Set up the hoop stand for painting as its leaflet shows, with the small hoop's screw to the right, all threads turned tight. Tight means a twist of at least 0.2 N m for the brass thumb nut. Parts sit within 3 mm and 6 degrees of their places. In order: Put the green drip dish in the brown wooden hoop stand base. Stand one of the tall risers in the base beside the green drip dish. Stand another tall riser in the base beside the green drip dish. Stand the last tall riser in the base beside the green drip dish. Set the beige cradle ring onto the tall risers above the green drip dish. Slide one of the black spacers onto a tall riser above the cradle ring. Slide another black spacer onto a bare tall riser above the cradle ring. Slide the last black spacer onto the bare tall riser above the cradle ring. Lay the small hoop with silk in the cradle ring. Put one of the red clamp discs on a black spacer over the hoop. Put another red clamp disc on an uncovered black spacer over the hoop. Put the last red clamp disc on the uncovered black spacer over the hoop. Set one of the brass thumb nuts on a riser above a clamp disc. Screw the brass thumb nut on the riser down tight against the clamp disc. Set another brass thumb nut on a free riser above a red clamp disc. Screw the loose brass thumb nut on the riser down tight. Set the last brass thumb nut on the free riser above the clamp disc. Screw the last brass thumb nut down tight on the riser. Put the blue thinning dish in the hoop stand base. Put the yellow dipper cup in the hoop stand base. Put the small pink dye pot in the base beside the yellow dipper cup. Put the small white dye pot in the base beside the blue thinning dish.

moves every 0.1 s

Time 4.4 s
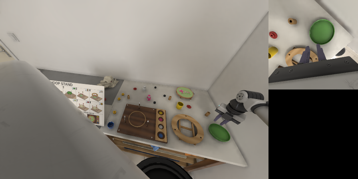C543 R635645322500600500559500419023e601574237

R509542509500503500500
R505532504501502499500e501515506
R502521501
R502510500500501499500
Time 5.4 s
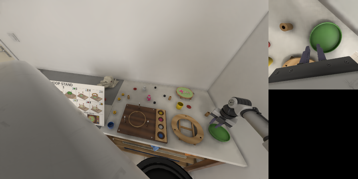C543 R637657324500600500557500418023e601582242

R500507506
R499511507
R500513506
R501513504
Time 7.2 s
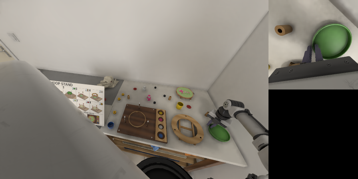C543 R637666327500600500557500418012e601587246

hold
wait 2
R500499500
R500491500
R497480500e501485497
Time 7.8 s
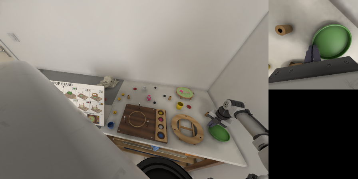C543 R636665327499600500557500418004e601587245

R488468502
R476462504
R463464507500500500500
R454470508e499480493
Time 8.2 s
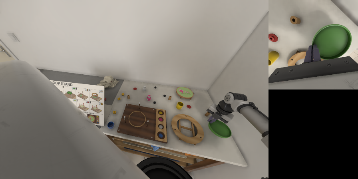C543 R628650328500600500557500418004e601578242

R448476509500500500500e498480494
R447480509e498482498
R446483509e498486501
R446484510e498487506
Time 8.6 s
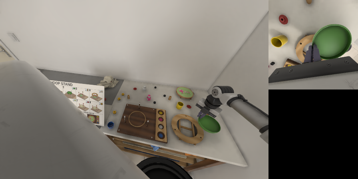C543 R609642331500600500557500418004e600571241

R445485510e498488510
R445485510e498488513
R445484510e498489515
R445485510e497488518
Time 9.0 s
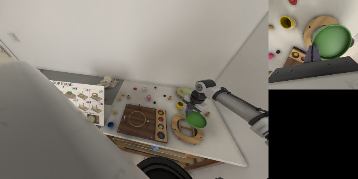C543 R587636334500600500557500418004e599566246

R445485510
R445484510
R445485510
R445486510500501500500e493488528
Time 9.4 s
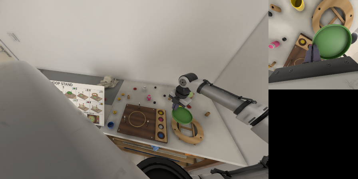C543 R562629338500600500557500418004e598562255

R445488510e490486532
R444489510e488487535
R443492511e487491537
R443494510501500501500e484493539
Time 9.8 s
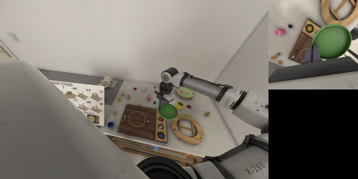C543 R539625342500600500556499417004e593557269

R443498510e482495540
R444502510e479496542
R445510510
R448515510
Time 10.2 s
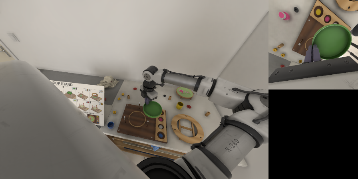C543 R517626345500600500556500417004e584555286

R453523509
R460530507e478513535
R468539506e481517530
R476545505e483521526
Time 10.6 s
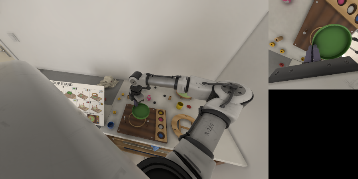C543 R500637348500600500556500417004e575560301

R485547503e489523519
R492544501e493521513
R496533500e496518508
R499521500
